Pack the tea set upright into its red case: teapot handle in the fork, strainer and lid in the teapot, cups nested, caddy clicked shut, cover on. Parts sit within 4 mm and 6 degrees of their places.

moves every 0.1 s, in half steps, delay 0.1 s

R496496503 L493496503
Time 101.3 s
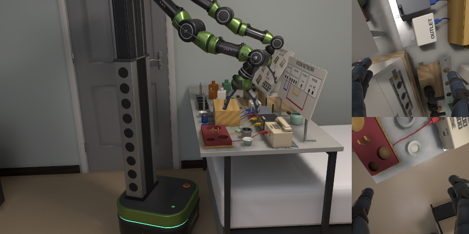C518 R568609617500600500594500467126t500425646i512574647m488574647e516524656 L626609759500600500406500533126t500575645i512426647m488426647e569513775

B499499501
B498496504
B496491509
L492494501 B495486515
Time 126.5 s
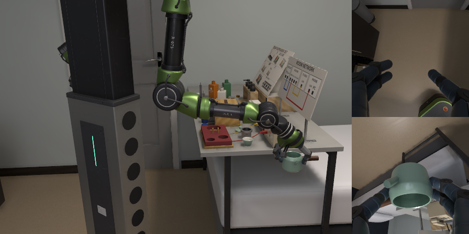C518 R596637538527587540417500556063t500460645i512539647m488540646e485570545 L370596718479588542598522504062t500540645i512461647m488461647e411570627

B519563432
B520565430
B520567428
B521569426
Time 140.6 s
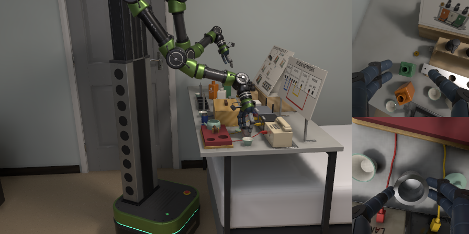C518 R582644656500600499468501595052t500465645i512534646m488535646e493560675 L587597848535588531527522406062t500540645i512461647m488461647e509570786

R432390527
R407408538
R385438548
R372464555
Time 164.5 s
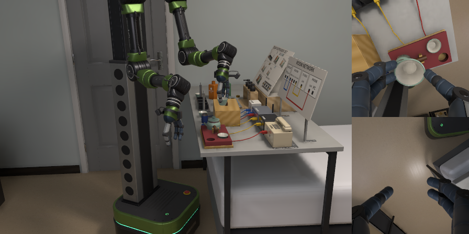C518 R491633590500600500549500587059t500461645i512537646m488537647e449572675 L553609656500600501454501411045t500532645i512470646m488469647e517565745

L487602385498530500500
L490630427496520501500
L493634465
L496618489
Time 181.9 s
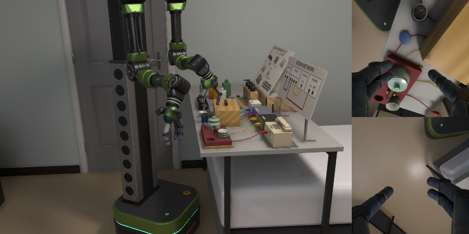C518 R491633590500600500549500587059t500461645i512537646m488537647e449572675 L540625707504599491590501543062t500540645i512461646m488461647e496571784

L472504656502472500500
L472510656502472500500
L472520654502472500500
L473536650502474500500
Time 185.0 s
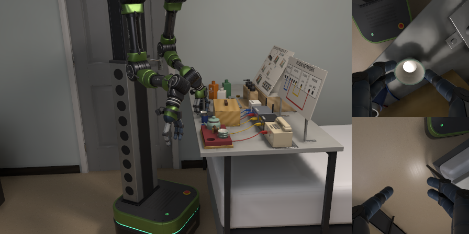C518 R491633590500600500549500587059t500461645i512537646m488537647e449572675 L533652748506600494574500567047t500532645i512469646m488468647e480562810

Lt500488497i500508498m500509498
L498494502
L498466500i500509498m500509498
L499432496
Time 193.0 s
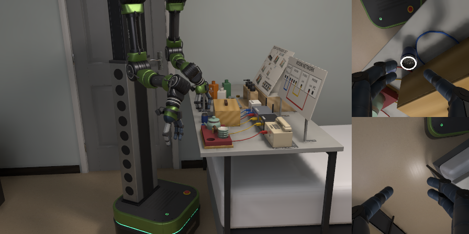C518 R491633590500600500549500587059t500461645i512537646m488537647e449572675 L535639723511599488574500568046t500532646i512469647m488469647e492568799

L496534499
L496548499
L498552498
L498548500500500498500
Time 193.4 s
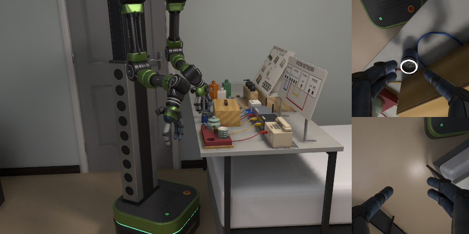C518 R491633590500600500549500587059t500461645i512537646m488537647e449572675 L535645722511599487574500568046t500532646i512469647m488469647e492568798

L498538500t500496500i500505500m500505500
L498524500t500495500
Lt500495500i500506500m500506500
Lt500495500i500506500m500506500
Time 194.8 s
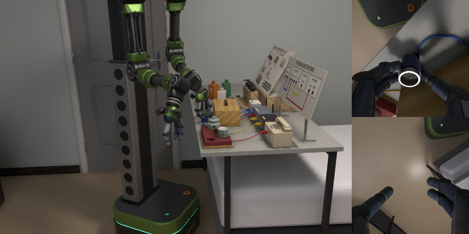C518 R491633590500600500549500587059t500461645i512537646m488537647e449572675 L534648722512598487574500567030t500524645i512477647m488477647e492568798

L500378455500538500500
L500382425500550500500
L501396398500554500500
L503420373500556500500
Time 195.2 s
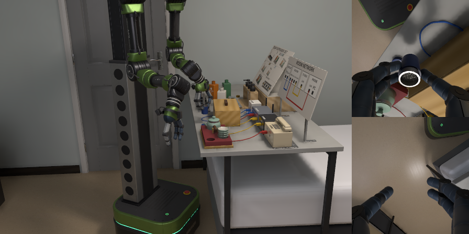C518 R491633590500600500549500587059t500461645i512537646m488537647e449572675 L535630715509598485585500552030t500524645i512477647m488477647e493569796

L502442359500558500500
L503464351500558498500
L502478347498558498500
L502488345498558498500
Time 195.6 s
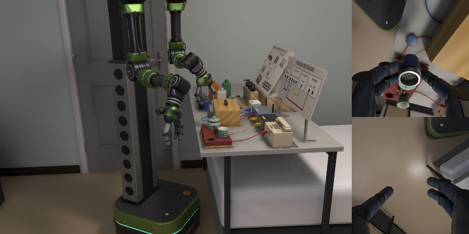C518 R491633590500600500549500587059t500461645i512537646m488537647e449572675 L535622693504599484597500524030t500524645i512477647m488477647e498571780

L501492343498558500500
L501498343498558500500
L503502343498558500500
L503512345498558500500
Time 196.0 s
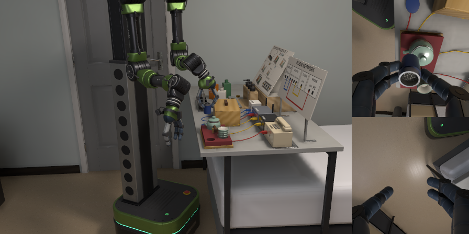C518 R491633590500600500549500587059t500461645i512537646m488537647e449572675 L535621666498599483599500489030t500524645i512477647m488477647e501571762

L502524347498558500500
L501542355498556500500
L502562369498556498500
L502578400498550498500
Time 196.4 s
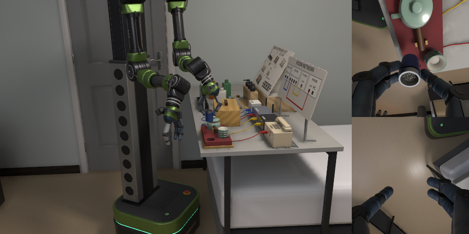C518 R491633590500600500549500587059t500461645i512537646m488537647e449572675 L536627643493599485592500460030t500524645i512477646m488477646e505566743

L502584435496544501500
L500564467496530501500
L500538488
hold
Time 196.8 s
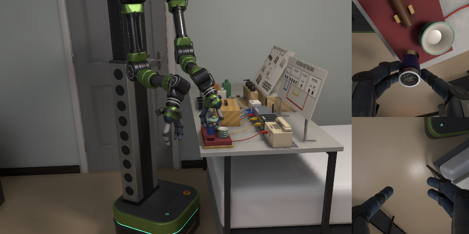C518 R491633590500600500549500587059t500461645i512537646m488537647e449572675 L536637634490599486582500443030t500524645i512477646m488477646e508562734

hold
L499502504
hold
L499502504
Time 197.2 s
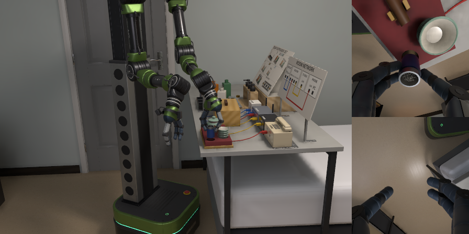C518 R491633590500600500549500587059t500461645i512537646m488537647e449572675 L536638634490598485581500442030t500524645i512477646m488477646e508562734

L500510502
L498522502502500500500
L498534502
L498540502
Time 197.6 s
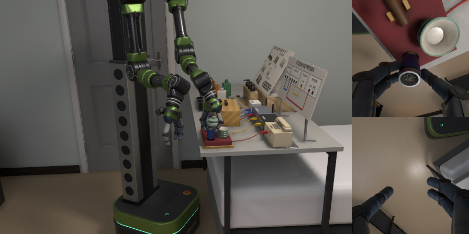C518 R491633590500600500549500587059t500461645i512537646m488537647e449572675 L536640634490598486582500442030t500524645i512477646m488477646e508561733

L498538502
L500532502
L499520504
L500510502
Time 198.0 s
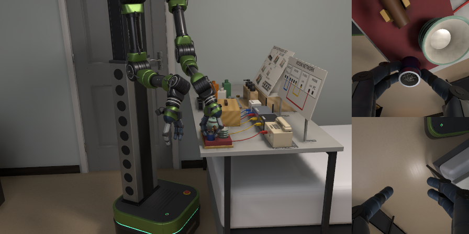C518 R491633590500600500549500587059t500461645i512537646m488537647e449572675 L536646634490599486581500442030t500524645i512477646m488477646e509560730

hold
hold
hold
hold
Lt500495499i500505499m500504499
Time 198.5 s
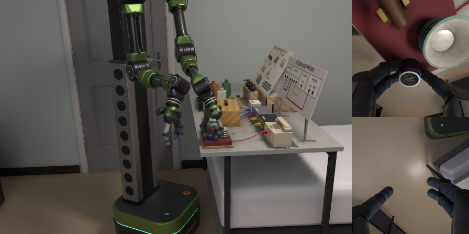C518 R491633590500600500549500587059t500461645i512537646m488537647e449572675 L536647634490599486581500442032t500526645i512476647m488477647e509560730

Lt500501500i500501500m500501500
Lt500502500i500499500m500499500
Lt500503500i500497500m500497500
Lt500503500i500496500m500496500
L498498502t500503500i500496500m500496500
Li500497500m500496500
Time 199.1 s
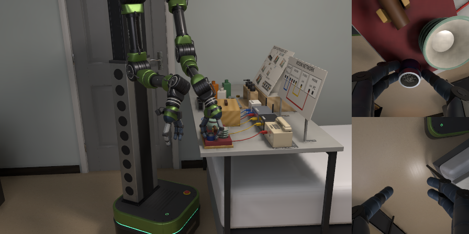C518 R491633590500600500549500587059t500461645i512537646m488537647e449572675 L536647634490599486581500442039t500529645i512473647m488473647e509560730

Li500498500
L498480502t500501500
L498450502
L499418516502502500500t500502500i500498500m500499500
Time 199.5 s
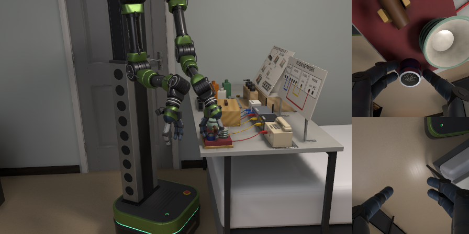C518 R491633590500600500549500587059t500461645i512537646m488537647e449572675 L536645634490599486581500442043t500530645i512471647m488470647e509561731

L497396539504502499500
L497396572506504497500m500499500
L494410601507504497500
L495432625507506495500
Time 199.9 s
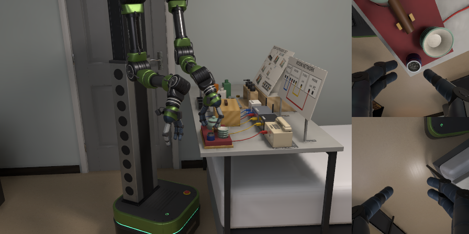C518 R491633590500600501549499587059t500461645i512537646m488537647e449572675 L535629644492599489581500441045t500532645i512469647m488470647e506566743

L494454640507506495500
L495472647507506497500
L494486652507506497500
L494496652507506497500
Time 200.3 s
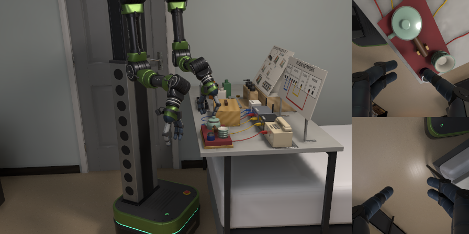C518 R491633590500600500549499587059t500461645i512537646m488537647e449572675 L535624663494599492579500439045t500532645i512469647m488469647e502571762

L494506652507506495500
L495518649507504495500
L495532647507504495500
L495552635507504495500
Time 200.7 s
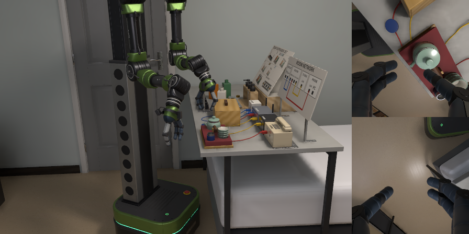C518 R491633590500600500549500587059t500461645i512537646m488537647e449572675 L534626686496600495577500436045t500532645i512469647m488469647e496571782

L494576621507506495500
L495592594507506495500
L496598564507504495500
L497582537
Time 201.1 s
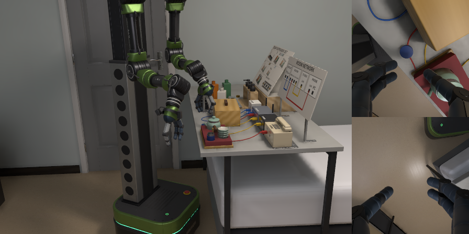C518 R491633590500600500549500587059t500461645i512537646m488537647e449572675 L534640703499600500575501434045t500532645i512469647m488469647e492569794

hold
L498526509
L498508502
hold
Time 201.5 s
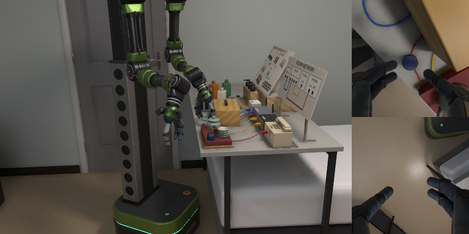C518 R491633590500600500549500587059t500461645i512537646m488537647e449572675 L534645704499600500575501434045t500532645i512469647m488469647e492569794

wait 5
L498498500
hold
hold
L498518500500502500500
L498536498500502498500
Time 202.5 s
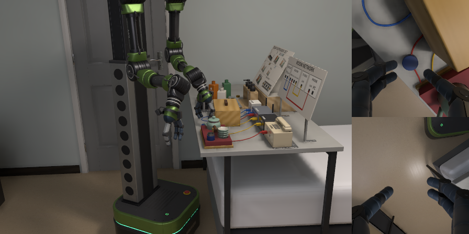C518 R491633590500600500549500587059t500461645i512537646m488537647e449572675 L534646704500600500575501434045t500532645i512469647m488469647e492569794

L498550498
L498552500
L498546502
L498538502
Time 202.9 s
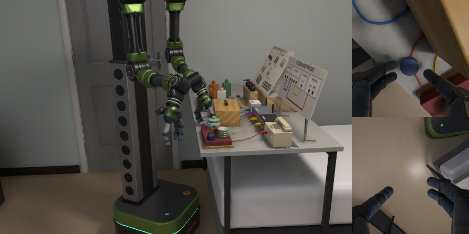C518 R491633590500600500549500587059t500461645i512537646m488537647e449572675 L533653703500600500575500433045t500532645i512469647m488469647e493570792

L498524502
hold
hold
Lt500496500i500504500m500504500
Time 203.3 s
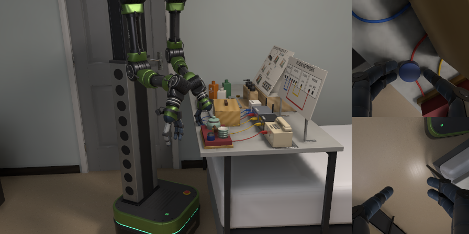C518 R491633590500600500549500587059t500461645i512537646m488537647e449572675 L533656703500600500575500433045t500532645i512469647m488469647e493570791

Lt500495500i500505500m500505500
Lt500495500i500505500m500505500
Lt500495500i500505500m500505500
Lt500495500i500505500m500505500
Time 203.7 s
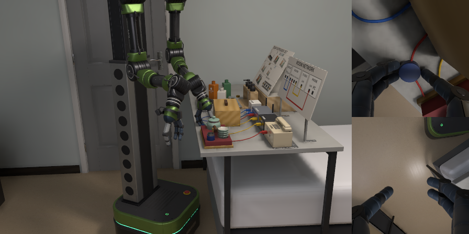C518 R491633590500600500549500587059t500461645i512537646m488537647e449572675 L533656703500600500575500433034t500526645i512475647m488475647e493570791

Lt500495500i500505500m500505500
Lt500496499i500504499m500504499
Lt500486494i500511496m500511496
Lt500476490i500518493m500519493
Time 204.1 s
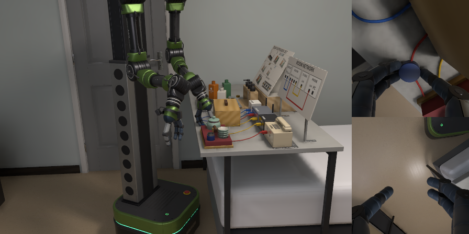C518 R491633590500600500549500587059t500461645i512537646m488537647e449572675 L533656704500600500575500433030t500524645i512477647m488477647e493570791

Lt500474489i500520493m500520493
L500494500i500520493m500521493
L500470500
L499438496t500476490
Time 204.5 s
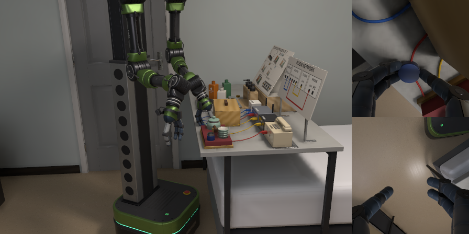C518 R491633590500600500549500587059t500461645i512537646m488537647e449572675 L534656703500600500575500433028t500523644i512477646m488477646e493570791

L499406486m500521492
L498386470
L500384445
L500392423
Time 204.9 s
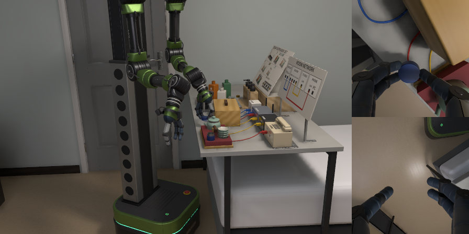C518 R491633590500600500549500587059t500461645i512537646m488537647e449572675 L534641700500600500575500433028t500522644i512477646m488477646e493570792

L501410398
L501430384
L502452371
L501468365
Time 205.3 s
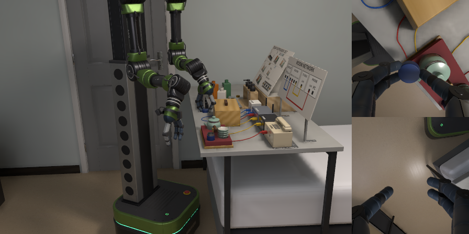C518 R491633590500600500549500587059t500461645i512537646m488537647e449572675 L534628680500600500575500433028t500522644i512477646m488477646e498572778

L503482361
L502490359
L502498359
L502502359
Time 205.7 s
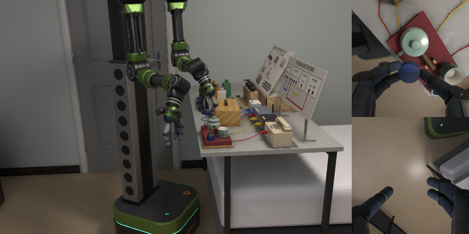C518 R491633590500600500549500587059t500461645i512537646m488537647e449572675 L535627659500600501575500433028t500522644i512477646m488477646e503570757

L503510361
L504518367
L503530387
L502538414
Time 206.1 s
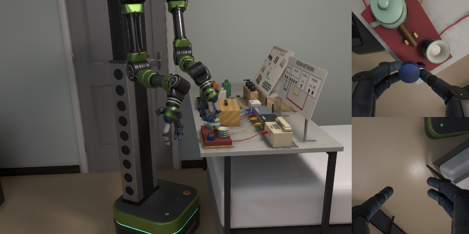C518 R491633590500600500549500587059t500461645i512537646m488537647e449572675 L535630638500600501575501434028t500522644i512477646m488477646e506563736

L501532449
L500518476
L499506492
hold
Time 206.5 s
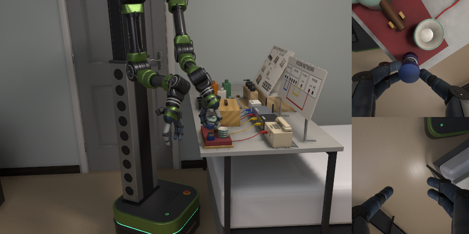C518 R491633590500600500549500587059t500461645i512537646m488537647e449572675 L535634633500600501575500433028t500522644i512477646m488477646e507559728

hold
hold
L500510502498500500500
L503522504
